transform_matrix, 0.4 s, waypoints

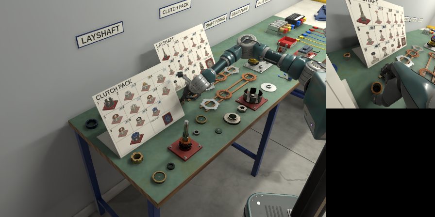R 631 -300 47, 45 -9 -89, -19 -98 0, 39, tips 15 10 125, 15 84 126, 6 43 74, -10 40 66, -21 39 60. Base. Camera 610 920 930, 8 -78 -62, -100 -10 -1
matrix: 0.872 -0.191 0.451 0.631 -0.170 -0.982 -0.087 -0.300 0.460 0.000 -0.888 0.047; gripper: 0.039; thumb: 0.015 0.010 0.125; index: 0.015 0.084 0.126; middle: 0.006 0.043 0.074; ring: -0.010 0.040 0.066; little: -0.021 0.039 0.060
base: 0.000 0.000 0.000

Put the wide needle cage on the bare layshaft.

matrix: 0.865 -0.199 0.460 0.634 -0.175 -0.980 -0.095 -0.297 0.469 0.001 -0.883 0.023; gripper: 0.028; thumb: 0.015 0.018 0.125; index: 0.015 0.076 0.126; ring: -0.010 0.040 0.067
